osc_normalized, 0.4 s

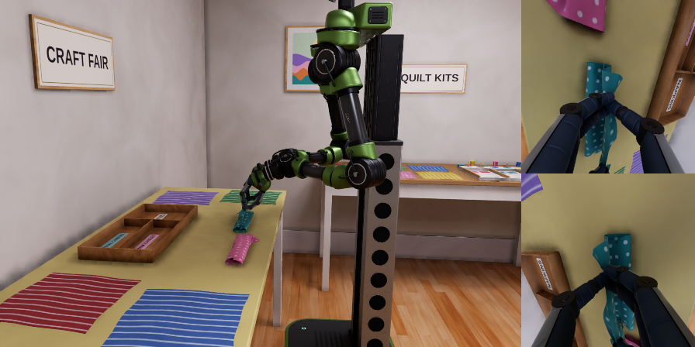R 398 -83 893, 46 0 -89, -89 5 -46, 0, tips 0 -6 146, 12 2 147, -12 2 147. L 397 75 894, 46 0 -89, 89 -1 46, 0, tips 0 6 146, 12 0 146, -12 -4 147. Base. Camera 229 1702 1326, 7 -98 -18, -100 -7 1

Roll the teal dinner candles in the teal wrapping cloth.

[-0.146, 0.003, -0.131, 0.000, -0.008, 0.007, 0.99, 0.000, 0.000, 0.000, 0.000, 0.000, 0.000, 0.000, 0.000, 0.000, -0.139, 0.000, -0.135, -0.001, -0.004, -0.003, 1.00, 0.000, 0.000, 0.000, 0.000, 0.000, 0.000, 0.000, 0.000, 0.000, 0.000, 0.000, 0.000]
